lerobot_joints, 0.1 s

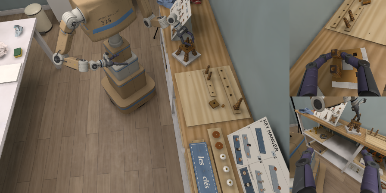R joints 2 44 -23 116 -53 10 107, 269 -95 124, 11 94 -33, 98 -5 19, 126, tips 0 -74 146, 0 74 147. L joints 16 4 3 110 36 -77 46, 514 401 150, 70 22 -68, 5 -97 -26, 19, tips 0 16 146, 0 -19 146. Torso joints 542. Base. Camera 1325 -504 1381, -46 24 -86, 59 80 -9
{"right_j1.pos": 1.8, "right_j2.pos": 43.8, "right_j3.pos": -23.3, "right_j4.pos": 116.4, "right_j5.pos": -53.2, "right_j6.pos": 9.5, "right_j7.pos": 107.4, "right_grip.pos": 100, "right_thumb_x.pos": 0.0, "right_thumb_y.pos": -74.4, "right_thumb_z.pos": 146.1, "right_index_x.pos": 0.0, "right_index_y.pos": 73.7, "right_index_z.pos": 146.7, "left_j1.pos": 15.6, "left_j2.pos": 4.0, "left_j3.pos": 2.7, "left_j4.pos": 110.5, "left_j5.pos": 36.0, "left_j6.pos": -76.7, "left_j7.pos": 46.0, "left_grip.pos": 15, "left_thumb_x.pos": 0.0, "left_thumb_y.pos": 15.7, "left_thumb_z.pos": 145.7, "left_index_x.pos": 0.0, "left_index_y.pos": -19.5, "left_index_z.pos": 146.1, "t1.pos": 542.4, "forward.pos": 0.0, "left.pos": 0.0, "turn_left.pos": 0.0}

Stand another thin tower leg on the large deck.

{"right_j1.pos": 1.8, "right_j2.pos": 43.9, "right_j3.pos": -23.3, "right_j4.pos": 116.4, "right_j5.pos": -53.2, "right_j6.pos": 9.5, "right_j7.pos": 107.4, "right_grip.pos": 100, "right_thumb_x.pos": 0.0, "right_thumb_y.pos": -74.4, "right_thumb_z.pos": 146.1, "right_index_x.pos": 0.0, "right_index_y.pos": 73.6, "right_index_z.pos": 146.8, "left_j1.pos": 15.5, "left_j2.pos": 6.0, "left_j3.pos": 0.6, "left_j4.pos": 111.9, "left_j5.pos": 37.9, "left_j6.pos": -78.4, "left_j7.pos": 46.8, "left_grip.pos": 24, "left_thumb_x.pos": 0.0, "left_thumb_y.pos": 23.6, "left_thumb_z.pos": 145.8, "left_index_x.pos": 0.0, "left_index_y.pos": -23.1, "left_index_z.pos": 146.2, "t1.pos": 542.4, "forward.pos": -0.2, "left.pos": 0.1, "turn_left.pos": 0.0}
